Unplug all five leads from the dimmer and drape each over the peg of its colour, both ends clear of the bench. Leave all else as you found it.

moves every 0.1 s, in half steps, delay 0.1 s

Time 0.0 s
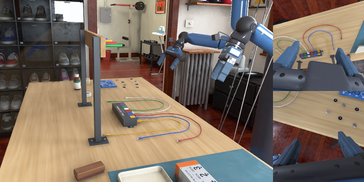C517 R543576620447575460431489571094e653531625 L579562485458590487494483402094e673532525

hold
B502500500
B506502501
B512504503
B519505504
B524506504
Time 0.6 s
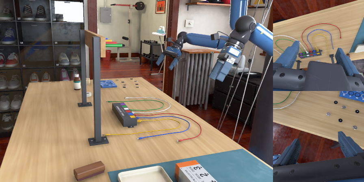C517 R539576617447574460430489571094e648531623 L576561482457590487494483402094e669532523

B529508505
B533509506
B535510507
B536510508
B538511508
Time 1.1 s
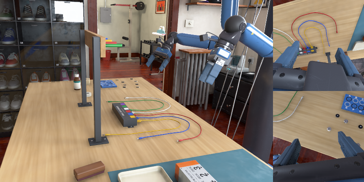C517 R521577604448575458429489569094e630531613 L561562470458590486497483402094e654532513

B539511507
B537510507
B535509507
B532509506
B528508505
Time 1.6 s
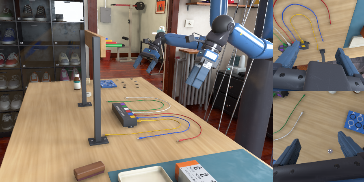C517 R502577589449575457427489567094e611531601 L546562456459590485499483401094e638532502

B523506505
B517505504
B511503502
B506502501
hold
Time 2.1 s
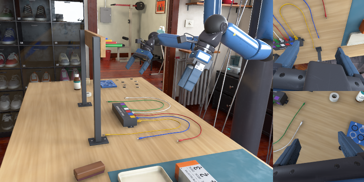C517 R495577582450575457426489566094e604531596 L540562450459590484500483401094e631532497

hold
hold
hold
hold
L494504503497510498500
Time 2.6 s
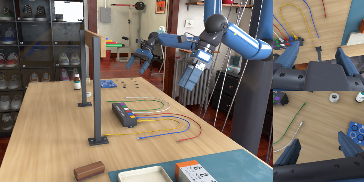C517 R495576583450575456426489566094e604531596 L540562450459590484500483401094e631532497

L491506508490522497492
L486510513482534495500
L479514516479544493485
L475516520475554491500
L471518523472560489492
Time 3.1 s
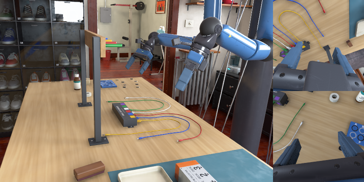C517 R495577582450575456426489566094e604531596 L535565454459590484465468412079e630532496

L468520523471562490500
L470520524471564490493
L472520525469564489500
L470520524469564489493
L470518524471564490500
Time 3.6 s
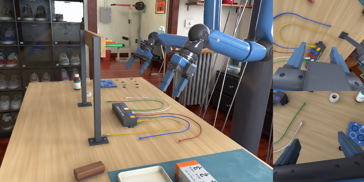C517 R495577582450575456426489566094e604531596 L527571461458589483420455461057e627532495

L470518524471564490492
L470520524469562489500
L470520524469562489493
L470520524469564489500
L470518524469564489493
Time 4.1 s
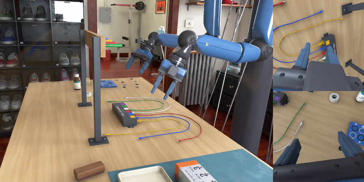C517 R495577582450575456426489566094e604531596 L519576467457589483411460521042e623532494

L471518523469564489500
L471518523469564489493
L472520525471562490500
L472518525470560492495
L476516521473554491500
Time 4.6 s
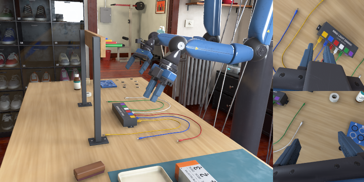C517 R495577582450575456426489566094e604531596 L510582475455588484443486581023e616531494

L479514516479544493500
L484510512484534496500
L491506508490522497500
L495502504497510498500
L499500502498504499497
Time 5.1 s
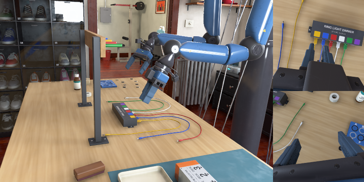C517 R495577582450575456426489566094e604531596 L507585478454588485468500595023e613531494

L500500500500500500497
hold
hold
hold
hold
L499512497
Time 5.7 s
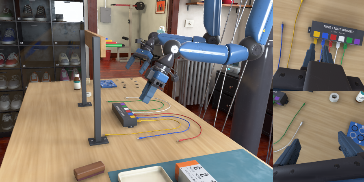C517 R495577582450575456426489566094e604531596 L507585478454588485468500595020e613531494

L497528494
L496542491
L495550488
L494548490
L495540493499500502500
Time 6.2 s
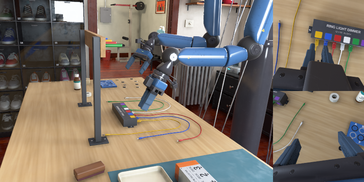C517 R495577582450575456426489566094e604531596 L505595475455588485468500595020e610530493

L494534494
L493528496
L492524498
L492522498
hold
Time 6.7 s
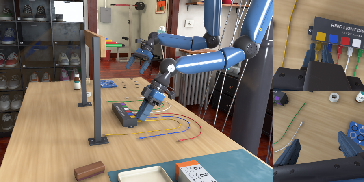C517 R495577582450575456426489566094e604531596 L503604474454587484468500595020e606529492

hold
L500500500
L500500500500500500487
hold
hold
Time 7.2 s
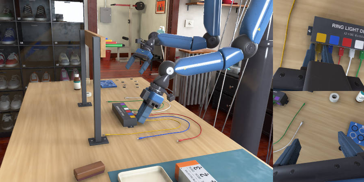C517 R495577582450575456426489566094e604531596 L503605474454587484468500595020e606529492

hold
L502500501
L506500501
L511500504
L523500508
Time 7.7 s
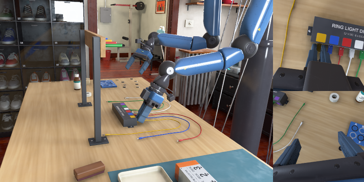C517 R495577582450575456426489566094e604531596 L503605474453587484468500595011e607530493

L531500511501500498510
L523500508
L508498502
L500500500
hold
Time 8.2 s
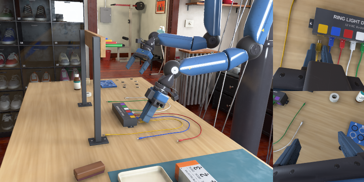C517 R495576583450575456426489566094e604531596 L508605476454587484468500595021e611530493

hold
L500496500
L500484500
L496472502
L488472514
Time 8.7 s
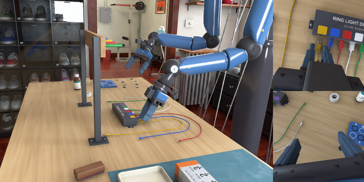C517 R495577582450575456426489566094e604531596 L507602476454587485468500595021e611530493

L481482526
L478498527
L480510523
L483518513
L489520503
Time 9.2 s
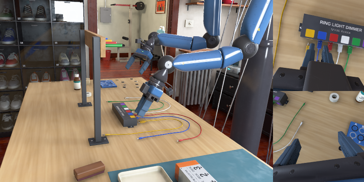C517 R495577583450575456426489566094e604531596 L501602482454587484467500595021e606529494

L495518497
L495512497
hold
hold
L500500500500500500485
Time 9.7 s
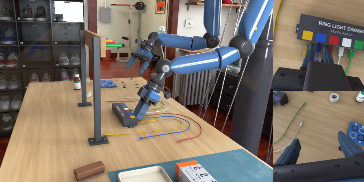C517 R495577582450575456426489566094e604531596 L500605481454587485468500595021e603529494

hold
hold
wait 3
L502500501
L506500501
L514500503
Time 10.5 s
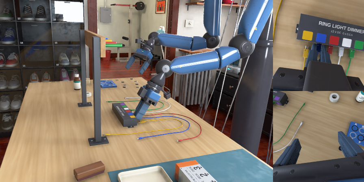C517 R495577582450575456426489566094e604531596 L500605481454587484468500595011e603529494

L523500508
L531500511499500497510
L523500508
hold
L498500499
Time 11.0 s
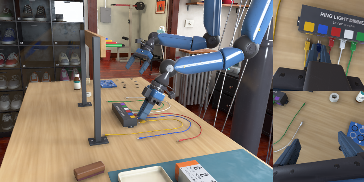C517 R495576583450574456426489566094e604531596 L505605483454587484468500595019e608530494

hold
hold
hold
hold
hold
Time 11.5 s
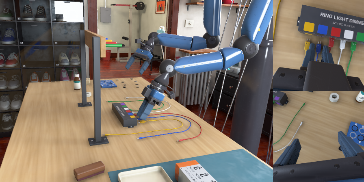C517 R495577582450575456426489566094e604531596 L505605483454588484468500595021e608530494

hold
L497486501
L495472501
L489472512
L483480525
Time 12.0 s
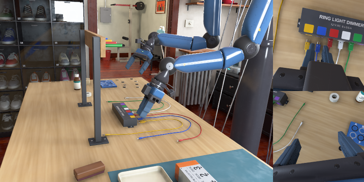C517 R495577582450575456426489566094e604531596 L504601483454588484468500595021e608530495

L479494529
L479510525
L484518512
L487520502
L492518498
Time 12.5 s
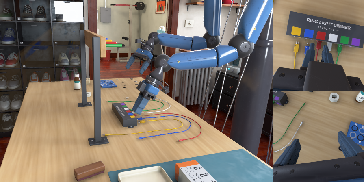C517 R495577583450575456426489566094e604531596 L499602489455588484468500595021e602528496

L495512497
L498506499
hold
hold
L500500500500500500485
hold
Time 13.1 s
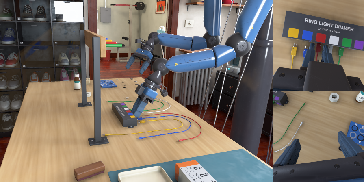C517 R495577582450575456426489566094e604531596 L498605488454588484468500595021e601528496

hold
hold
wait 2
L502498501
L506498501
L513498505
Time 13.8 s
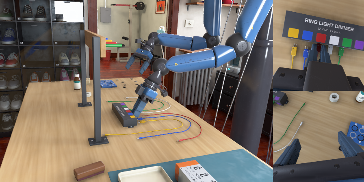C517 R495577582450575456426489566094e604531596 L498605488454588484468500595011e601528496

L523498508
L531498511500500500510
L521498507
L506500501
hold
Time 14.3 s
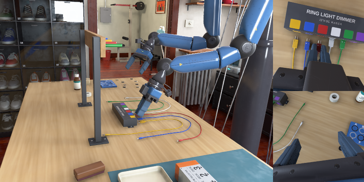C517 R495576583449574456426489566094e604531596 L503604490454587484468500595011e606529496

L498502499
hold
L500496500
L500484500
L496472502
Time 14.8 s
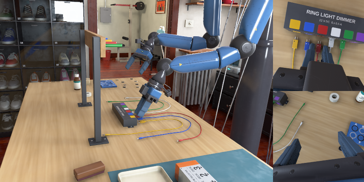C517 R495577582450575456426489566094e604531596 L502604490454587484468500595021e606529496

L488474514
L482482524
L478496527
L479508525
L485518514
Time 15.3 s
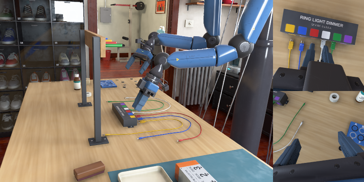C517 R495577582450575456426489566094e604531596 L498600495454587484467500595021e601528497

L489520503
L493518496
L495512497
L498506499
L500502500
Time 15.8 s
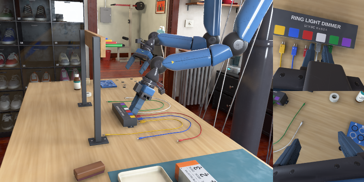C517 R495577582450575456426489566094e604531596 L496605496454587484467500595021e598527498

hold
L501500498500500500485
hold
hold
hold
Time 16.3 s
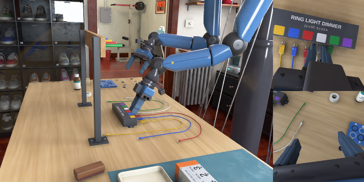C517 R495577582450575456426489566094e604531596 L496605495454587484468500595012e598527498

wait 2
L503500502
L508500502
L518500505
L529500510
L529498510501500498510
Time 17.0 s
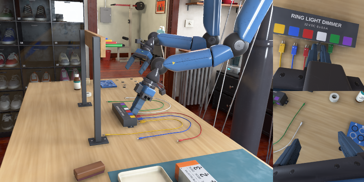C517 R495577582450575456426489566094e603531596 L498605496454587484468500595011e601528498

L513498505
hold
hold
hold
hold
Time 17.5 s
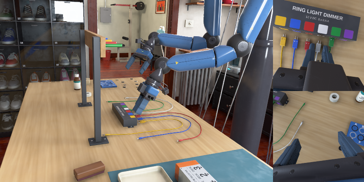C517 R495577582450575456426489566094e604531596 L500605497454587484468500595021e603529498

L500490500
L499476502
L493472508
L485478519
L478490527
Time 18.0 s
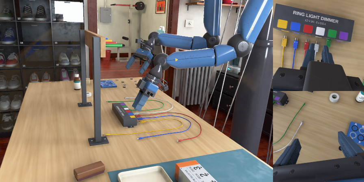C517 R495576582450575456426489566094e604531596 L498600499454587484468500595021e602528498

L478504527
L482514520
L487518506
L492518498
L493514496
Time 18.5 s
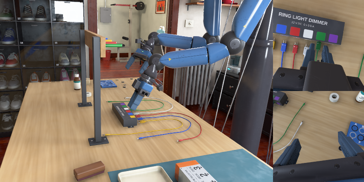C517 R495577583450575456426489566094e604531596 L494603503454588484467500595021e596526500

L497510498
hold
hold
L500500500500500500485
hold
hold
